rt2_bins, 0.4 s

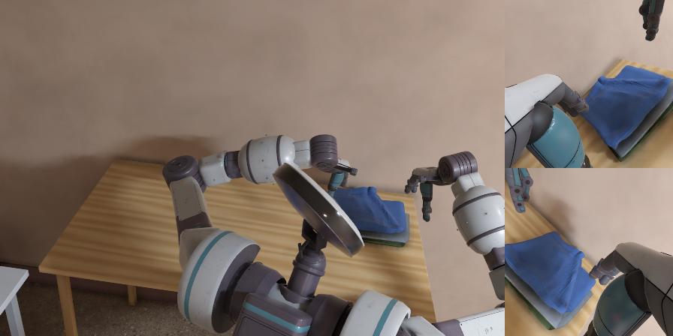R 845 -90 215, 7 4 -100, 77 63 8, 119, tips 21 -14 152, 30 128 154, 5 130 155. L 740 160 212, 7 3 -100, -99 -7 -8, 119, tips 21 14 152, 30 -126 155, 6 -130 155. Base. Camera -758 -350 1224, 75 41 -52, 51 -86 5

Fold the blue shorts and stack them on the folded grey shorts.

0 148 122 145 118 151 132 0 128 128 128 128 128 128 128 128 128 139 147 144 120 152 124 0 128 128 128 128 128 128 128 128 128 128 128 128
